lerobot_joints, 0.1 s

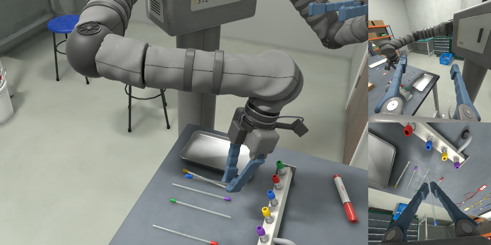R joints 82 38 -88 92 -148 124 -68, 562 -253 115, -1 -26 -97, 98 -19 4, 5. L joints 27 31 -1 112 -89 114 -100, 382 137 348, -31 -95 -7, -91 31 -28, 124. Camera 938 -576 676, -68 38 -63, 49 87 -1
{"right_j1.pos": 82.2, "right_j2.pos": 37.6, "right_j3.pos": -88.2, "right_j4.pos": 91.9, "right_j5.pos": -148.0, "right_j6.pos": 124.4, "right_j7.pos": -68.1, "right_grip.pos": 4, "left_j1.pos": 26.8, "left_j2.pos": 31.3, "left_j3.pos": -1.3, "left_j4.pos": 112.5, "left_j5.pos": -88.8, "left_j6.pos": 113.9, "left_j7.pos": -99.9, "left_grip.pos": 100}

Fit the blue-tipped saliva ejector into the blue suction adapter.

{"right_j1.pos": 89.5, "right_j2.pos": 26.9, "right_j3.pos": -100.3, "right_j4.pos": 85.6, "right_j5.pos": -146.9, "right_j6.pos": 128.3, "right_j7.pos": -61.5, "right_grip.pos": 0, "left_j1.pos": 26.7, "left_j2.pos": 31.3, "left_j3.pos": -1.2, "left_j4.pos": 112.5, "left_j5.pos": -88.8, "left_j6.pos": 113.8, "left_j7.pos": -99.9, "left_grip.pos": 100}
